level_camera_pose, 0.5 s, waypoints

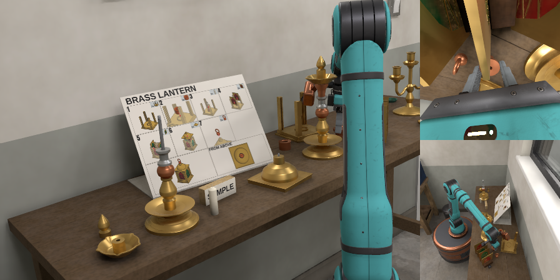R 403 474 1595, -11 99 3, -27 0 -96, 41. Camera 516, -3 29 96, 100 9 0
R601619649489599503473500404041

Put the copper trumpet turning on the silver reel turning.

R597600648490599503473500404031
